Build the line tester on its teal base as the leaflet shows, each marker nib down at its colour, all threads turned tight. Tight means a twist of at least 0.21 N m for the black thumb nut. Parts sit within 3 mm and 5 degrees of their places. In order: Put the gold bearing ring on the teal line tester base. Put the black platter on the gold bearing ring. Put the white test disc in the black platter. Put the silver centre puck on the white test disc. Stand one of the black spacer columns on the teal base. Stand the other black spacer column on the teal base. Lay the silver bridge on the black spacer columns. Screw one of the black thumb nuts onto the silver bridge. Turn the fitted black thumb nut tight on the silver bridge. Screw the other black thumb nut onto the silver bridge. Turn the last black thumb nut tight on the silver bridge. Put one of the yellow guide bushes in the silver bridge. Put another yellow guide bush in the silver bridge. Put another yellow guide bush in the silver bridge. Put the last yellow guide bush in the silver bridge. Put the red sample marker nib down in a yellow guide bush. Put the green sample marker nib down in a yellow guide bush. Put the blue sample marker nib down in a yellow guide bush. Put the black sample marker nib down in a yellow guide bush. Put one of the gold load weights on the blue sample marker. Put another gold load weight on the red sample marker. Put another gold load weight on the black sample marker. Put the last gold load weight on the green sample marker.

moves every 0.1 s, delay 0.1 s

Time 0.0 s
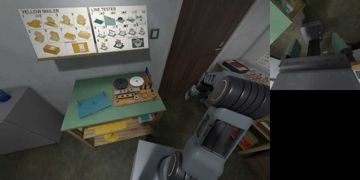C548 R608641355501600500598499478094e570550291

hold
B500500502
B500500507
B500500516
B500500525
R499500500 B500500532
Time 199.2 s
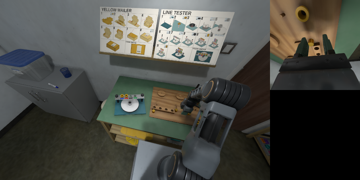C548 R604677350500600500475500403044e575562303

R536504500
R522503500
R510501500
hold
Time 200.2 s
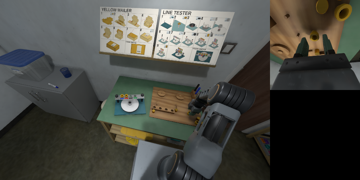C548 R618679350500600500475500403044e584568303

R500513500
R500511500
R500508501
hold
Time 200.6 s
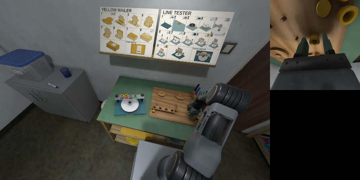C548 R618684350500600500475500403044e585571305

R500501500
R500500500500500500474
hold
hold
hold
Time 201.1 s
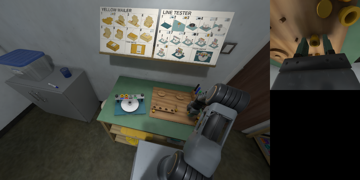C548 R618685350500600500475500403044e585572305

hold
hold
hold
hold
R500493500
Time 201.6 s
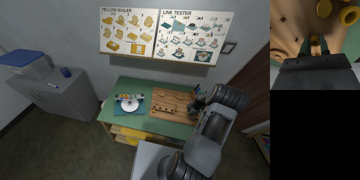C548 R618685350500600500475500403028e585572305

R497486500
R488479500
R477478500
R463481501
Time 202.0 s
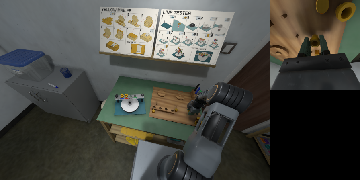C548 R616680350500600500475500403028e583568303

R453487501
R448491501
R449492502
R449492504
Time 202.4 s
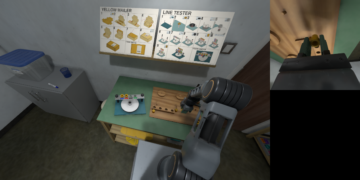C548 R598674351500600500475500403028e573560302

R449491505
R448491506
R448491508
R449492509
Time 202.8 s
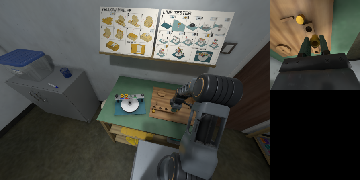C548 R576670353500600500475500403028e561555301

R449491511
R450491512
R450491513
R450492514
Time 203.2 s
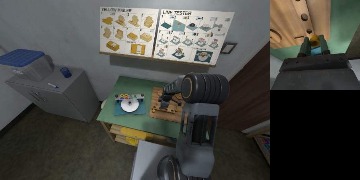C548 R554666357500600500475500403028e550553301

R451492516
R451492517
R451491518
R452491519
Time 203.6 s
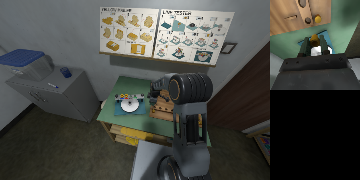C548 R533663364500600500475500403028e541555303

R453492520
R453492522
R453492523500500500500
R454492524
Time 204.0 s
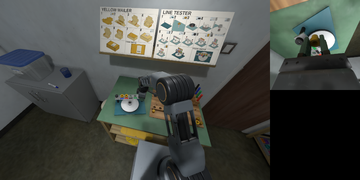C548 R513659372500600500475500403028e532560306

R456493524
R463498521
R472504516
R484509509
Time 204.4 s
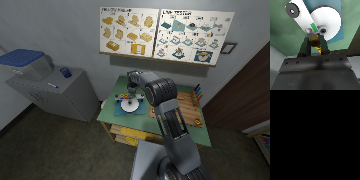C548 R495657382500600500475500403028e523570311

R494510504
R499506501
hold
hold
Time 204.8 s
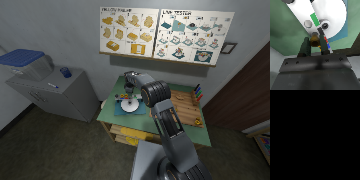C548 R491660384500600500475500403028e520575314

hold
R500500500
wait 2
R500503500
R501505500
R501507500
R500507500
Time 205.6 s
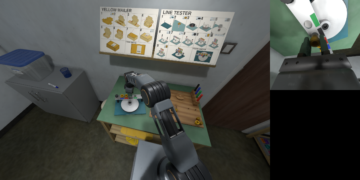C548 R491661384500600500475500403028e520575314

R500506500
R500504500
hold
hold
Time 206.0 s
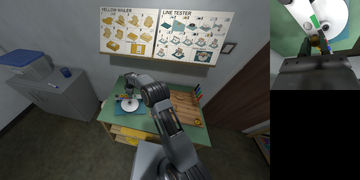C548 R491663385500600500475500403028e520576315

R500503500500491500500
R500503500500482500500
R500502500500471500500
R500502500500464500500
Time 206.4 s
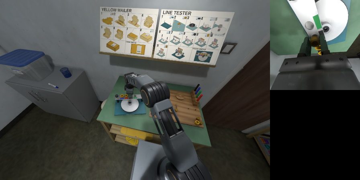C548 R491663385500600500491500400028e520576315

R500501500500467500500
R500501500500475500500
R500501500500486500500
hold
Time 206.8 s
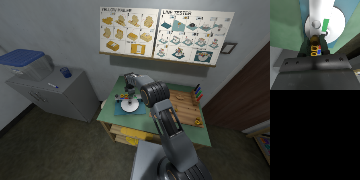C548 R491664384500600500533500406028e520576315

hold
R500501500
R500504500
R500507500
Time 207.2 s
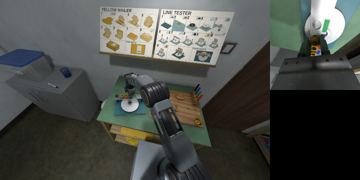C548 R491664385500600500534500406028e520576315

R500508500
R500506500
R500503500
R500501500
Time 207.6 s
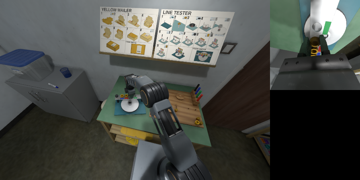C548 R491667384500600500534500406028e520578315

hold
hold
R500501500500500500512
hold
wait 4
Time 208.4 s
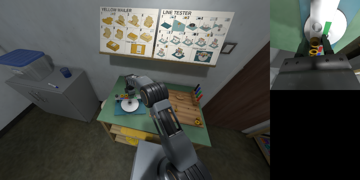C548 R491667384500600500534500406040e520578315

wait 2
R501493499
R503486498
R511484492
R522486485500501500503
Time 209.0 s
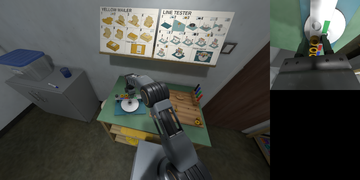C548 R491665384500600500534500406040e520576314

R533493477
R541501472499501500500
R545507470499502500500
R546507471500502500500
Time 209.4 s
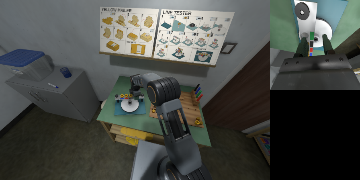C548 R504662375500600500533500406043e527565309

R546506471500502500500
R547506472
R547507474499502500500
R548507475500502499500
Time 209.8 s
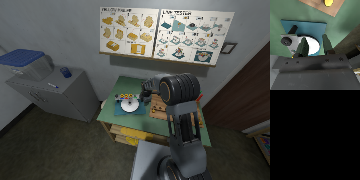C548 R523665363499600500530500405043e536556303

R548507476500502499500
R549507476500502500500
R549507478500502500500
R550507479
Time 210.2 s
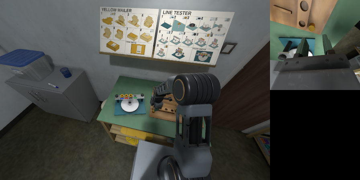C548 R543668353499600500528500404043e545552299

R550507480500502499500
R551507481
R552507482499502500500
R552507483499502500500
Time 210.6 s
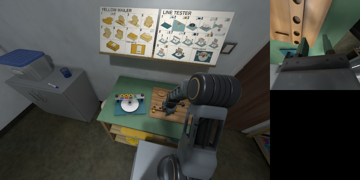C548 R565671344500600501525501403043e556551297

R552508485
R552507486500502499500
R553507488
R553507488500502500500
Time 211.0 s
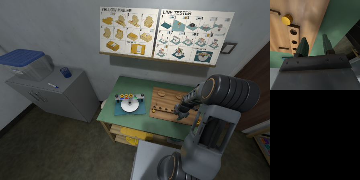C548 R586674337500600500523500403043e567553295

R554507490500502500500
R554507491
R552507492500501499500
R548506493500502499500
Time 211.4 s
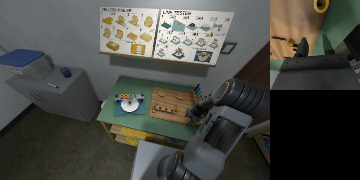C548 R609677332499600500520500402043e580557294

R537505495
R524503497
R511501499
R504500500
